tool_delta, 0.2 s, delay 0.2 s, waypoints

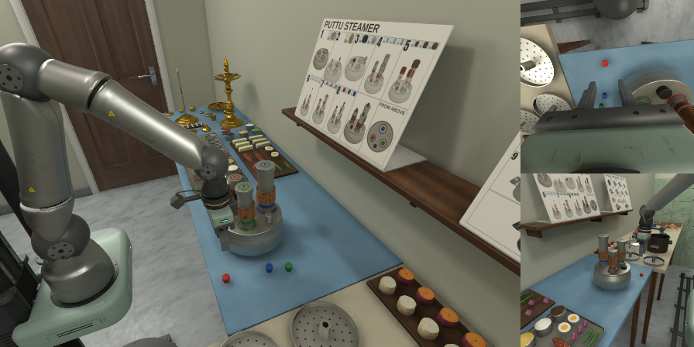R -116 516 524, 1 100 0, -36 0 93, 40. Base. Camera 1510, -2 52 85, 100 4 0

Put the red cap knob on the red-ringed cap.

R509493585500500499500 B500500500
